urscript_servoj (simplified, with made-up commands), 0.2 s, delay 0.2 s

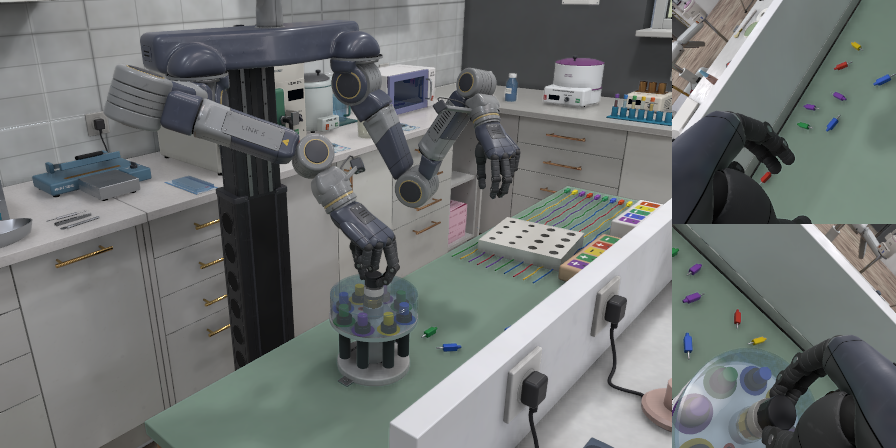R joints 39 102 -110 99 66 -42 57, 538 -114 187, 0 0 -100, 95 33 0, 21, tips 15 28 124, 23 64 125, 7 65 125, -10 43 56, -22 42 51. L joints 28 37 -6 112 31 -115 -22, 462 281 247, 0 0 -100, -94 34 0, 46, tips 15 -16 125, 24 -77 126, 6 -77 126, -10 -40 66, -21 -39 60. Torso joints 701. Base. Camera 1278 -729 677, -75 54 -38, 59 80 -2
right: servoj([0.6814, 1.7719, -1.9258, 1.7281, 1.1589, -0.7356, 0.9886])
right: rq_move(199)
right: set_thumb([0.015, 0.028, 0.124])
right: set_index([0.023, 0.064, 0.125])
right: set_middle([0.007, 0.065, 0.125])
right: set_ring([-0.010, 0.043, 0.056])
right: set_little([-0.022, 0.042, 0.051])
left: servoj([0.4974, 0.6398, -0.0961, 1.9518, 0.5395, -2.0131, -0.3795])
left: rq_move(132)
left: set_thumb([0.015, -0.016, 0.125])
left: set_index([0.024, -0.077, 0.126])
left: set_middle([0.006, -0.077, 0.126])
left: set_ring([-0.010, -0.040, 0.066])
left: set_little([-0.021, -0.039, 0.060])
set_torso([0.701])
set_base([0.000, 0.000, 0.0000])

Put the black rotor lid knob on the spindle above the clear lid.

right: servoj([0.4360, 1.7289, -1.8959, 1.6681, 1.0360, -1.3260, 1.7990])
right: rq_move(238)
right: set_thumb([0.019, 0.066, 0.106])
right: set_index([0.020, 0.044, 0.117])
right: set_middle([0.006, 0.046, 0.116])
right: set_little([-0.021, 0.041, 0.052])
left: servoj([0.4966, 0.6378, -0.0969, 1.9515, 0.5383, -2.0103, -0.3801])
left: rq_move(131)
left: set_ring([-0.010, -0.040, 0.065])
set_torso([0.702])
set_base([0.000, 0.000, -0.0001])
